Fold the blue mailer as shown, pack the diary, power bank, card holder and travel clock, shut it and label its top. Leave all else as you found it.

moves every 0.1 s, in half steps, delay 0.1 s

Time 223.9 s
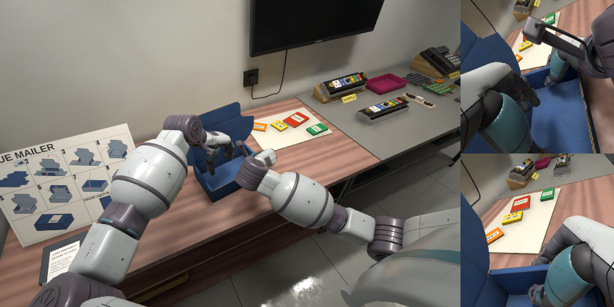C544 R518665416466567566592507540007t517536653i530562654m505565656e610659323 L484653394500600500443500418075t521490653i530395654m506394654e437607267

Ri500501500m500501500 L502560499
R500498500t500497500i500503500m500503500 L500542500
R499496498500498500500t500498500i500501500m500502500 L502532499
R502476493498492494500t501495500i500506500m500505499 L500528500
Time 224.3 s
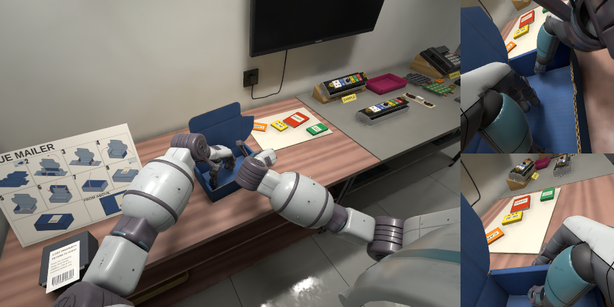C544 R517664416466567566591507540011t517534653i530564654m505567656e610659323 L485666394500600500445500417075t521490653i530395654m506394654e439611266

R503454486496482491500t502494500i500512500m501509499 L500526500
R508440488496470489500t503492500i500518501m501514499e541498529 L499522498
R514442497497458486500t503491500i500518500m501515499e566496544 Li499499501m499499501
R521454522498444490500t502490500i500515500m500514499e599492552 Li499499501
